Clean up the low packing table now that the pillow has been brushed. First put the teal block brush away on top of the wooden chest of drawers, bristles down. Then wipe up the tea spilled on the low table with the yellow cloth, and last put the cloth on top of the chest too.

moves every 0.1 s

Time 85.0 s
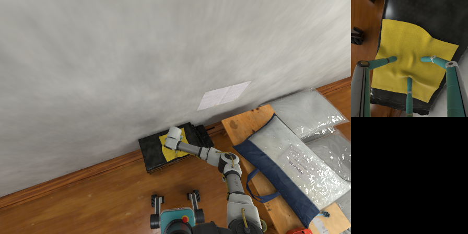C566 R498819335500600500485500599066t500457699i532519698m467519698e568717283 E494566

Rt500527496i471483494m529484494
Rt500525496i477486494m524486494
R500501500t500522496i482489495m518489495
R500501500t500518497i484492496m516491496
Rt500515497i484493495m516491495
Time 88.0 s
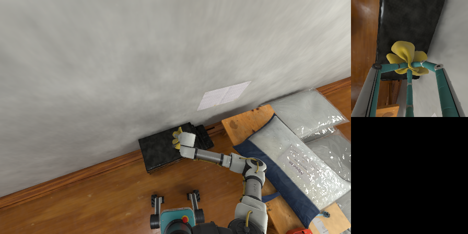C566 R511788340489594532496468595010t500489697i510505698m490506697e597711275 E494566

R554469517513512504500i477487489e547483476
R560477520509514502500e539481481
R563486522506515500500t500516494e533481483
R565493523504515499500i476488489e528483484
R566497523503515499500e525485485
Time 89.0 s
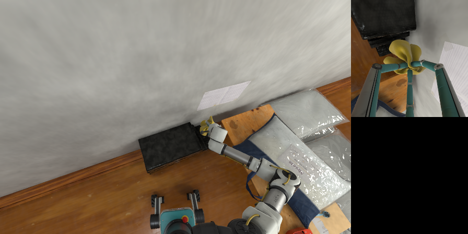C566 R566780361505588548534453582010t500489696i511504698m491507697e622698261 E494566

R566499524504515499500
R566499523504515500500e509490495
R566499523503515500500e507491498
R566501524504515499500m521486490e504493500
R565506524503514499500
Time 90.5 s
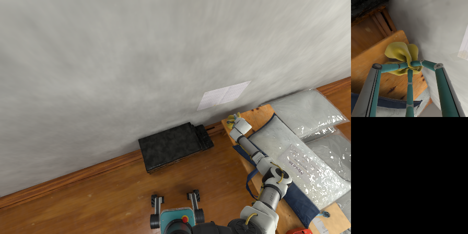C566 R623804382521584550556448564009t500490696i512503698m492507697e616703263 E494566

hold
hold
hold
hold
R499497499
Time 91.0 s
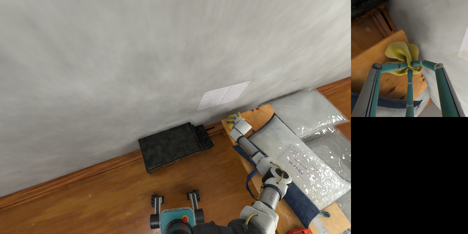C566 R623804382521584550556448564009t500490696i512503698m492507697e616703263 E494566

Re498498504
hold
hold
hold
hold
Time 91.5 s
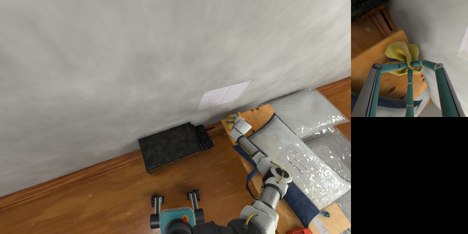C566 R623804382521584550556448564009t500490696i512503698m492507697e617702263 E494566

hold
hold
hold
hold
hold
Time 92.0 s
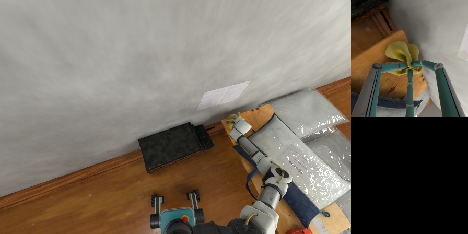C566 R623804382521584550556448564009t500490696i512503698m492507697e617702263 E494566

R499502499e494513500
R499512498e490531495
R499524496499500500500e485550491
R500532496e481560490
R501531497e479562491
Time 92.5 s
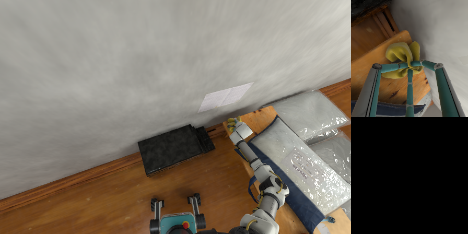C566 R623806372520585549556449565009t500490696i512503698m492507697e614708251 E494566

R501525499e481557492
R500516501501501499500e483553493
R500504502e484543494
Re486528497
hold
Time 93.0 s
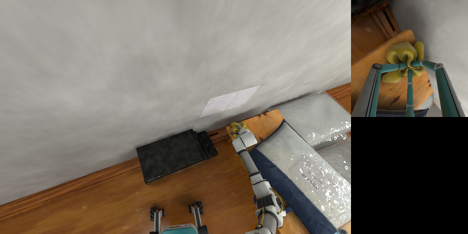C566 R625799358521584549557448564009t500490696i512503698m492507697e610716233 E494566

R500497499
R500499499501500500500
hold
hold
R499500499
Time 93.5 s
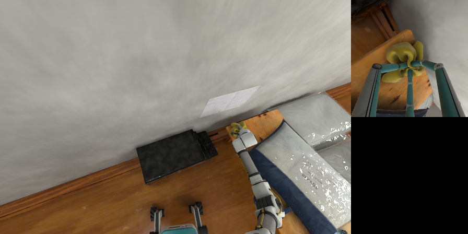C566 R625799359521584550557448564009t500490696i512503698m492507697e609717233 E494566

R499502499
R499504499
R500505500
R499506500
R499506500
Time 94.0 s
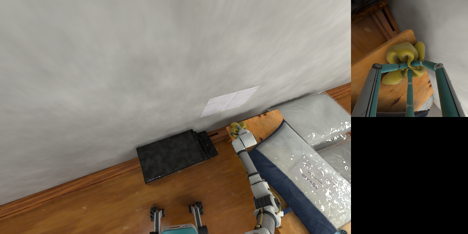C566 R625801359521584550557448564009t500490696i512503698m492507697e608718233 E494566

R499506499
R500506499
R500507498
R499507499
R500498499t500516495
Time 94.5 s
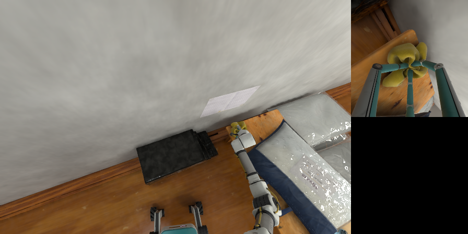C566 R625804360521584550556448564009t500491696i512503698m492508697e607719234 E494566

hold
Rm521485490
Ri474488489m521484489
hold
hold
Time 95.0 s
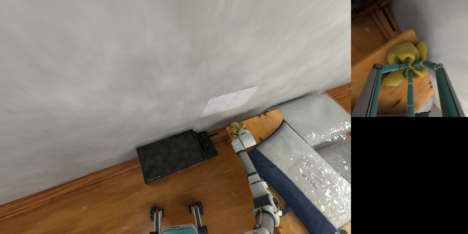C566 R625803359521584550557448564009t500491697i512504698m492508697e607719234 E494566

Rt500516494
R499499499
R499500499
R497501502
R495501507
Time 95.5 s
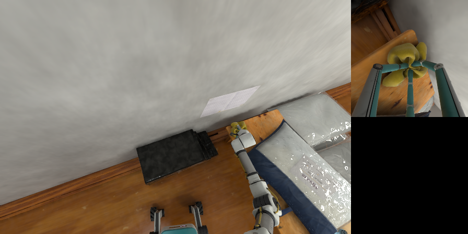C566 R625803360521584550557448564009t500491696i512504698m492508698e607719234 E494566

R492501507
R489501504
R488500495
R489500487500500500500
R496501480
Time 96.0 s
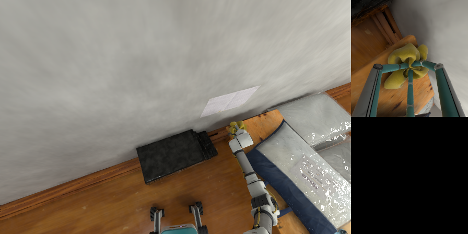C566 R622804359521584550556448564009t500491696i512504698m492508698e605720234 E494566

R504501475
R512501476
R518501479
R522501488
R524502496
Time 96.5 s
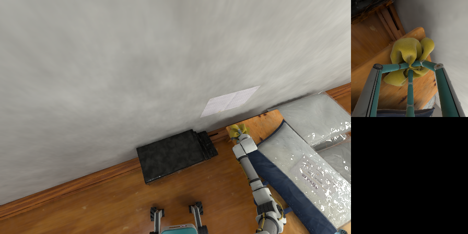C566 R627804352521584550556448564009t500491696i512504698m492508697e610719226 E494566

R521501508
R517501518
R508501527
R499501533
R488501535
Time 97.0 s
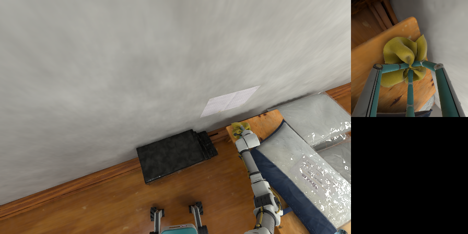C566 R632805361521584550556448564008t500491696i512504698m492508697e608718235 E494566

R478501533
R471500524
R467500515
R468501500
R472501487
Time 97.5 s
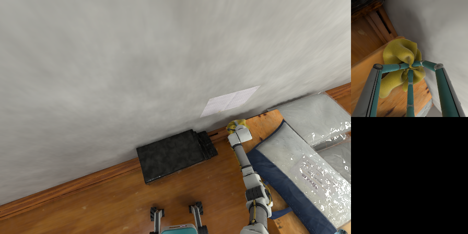C566 R621805368521584550556448564008t500492696i512504698m492508698e599719243 E494566

R481502473
R491501464
R504501459
R514502458
R524502465
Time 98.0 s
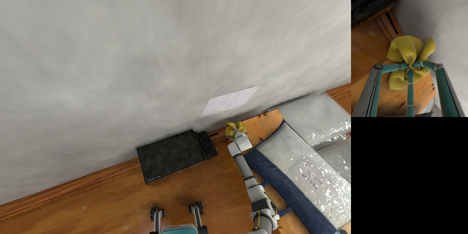C566 R620805354521584550556447564008t500492696i512504698m493509698e605722229 E494566

R529502473
R532502486
R531502498
R526502513
R519502525
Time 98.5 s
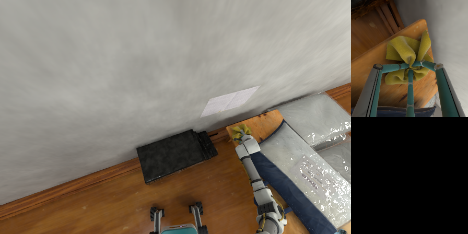C566 R632805352521584550556448564008t500492696i512504698m493508697e611719226 E494566

R508502534
R496502539
R484501537
R475501531
R471501516
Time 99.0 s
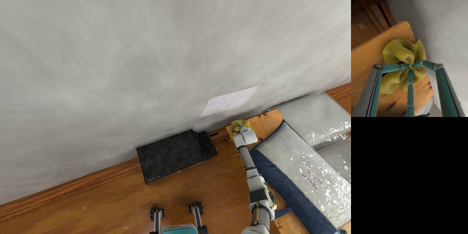C566 R629805366521584550557448564008t500492696i512504698m493509698e603718241 E494566

R472501501
R481501486
R490502478
R497502479
R500502486
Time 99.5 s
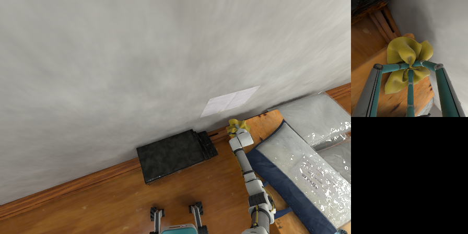C566 R623805361521584550556447564008t500492696i512504698m493509698e602721236 E494566

hold
hold
hold
hold
R500489499
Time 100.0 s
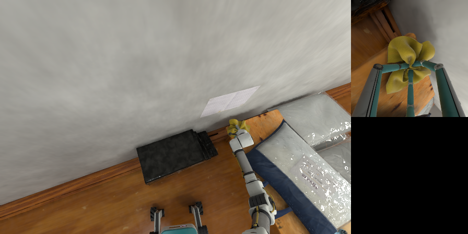C566 R624805361521584550556448564008t500492696i512504698m493509698e603721235 E494566

R500479498
R500467498
R500460499
R501456499
R501455498
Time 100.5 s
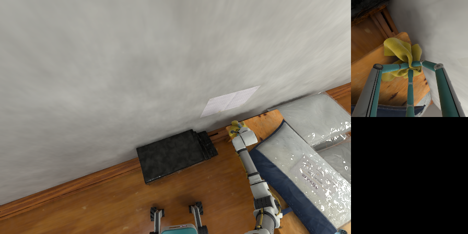C566 R624792360521584550557448564008t500492696i512504698m493508698e608719232 E494566

R503451497500501500500
R505446495e519485498
R508440493500502500500e522481498
R509435491499502500500
R510432490499503500500m521484489
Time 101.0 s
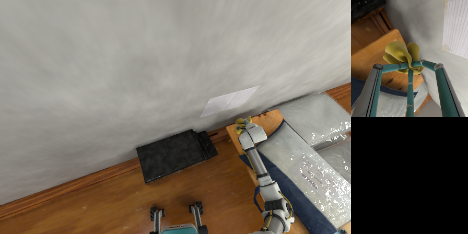C566 R627768358522584550558448563008t500492696i512504698m493508698e616713230 E494566

R511431490499503500500
R512432489500503500500
R512432489500503500500
R512432488499503500500e519476504
R513432488499503500500e518474506
